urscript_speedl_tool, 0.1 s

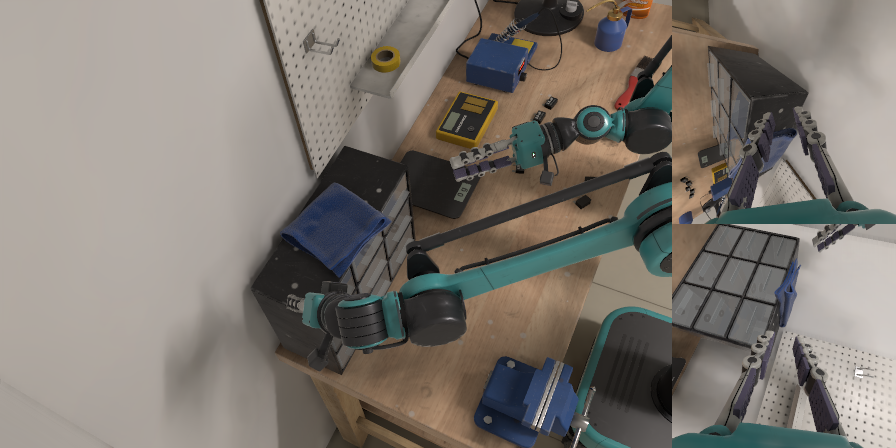R 98 1011 809, -97 17 -15, -17 -98 -2, 30. L -214 994 520, -48 71 51, -85 -51 -9, 31. Camera 1366, -13 82 56, 99 16 0

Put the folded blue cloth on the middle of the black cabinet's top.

halt
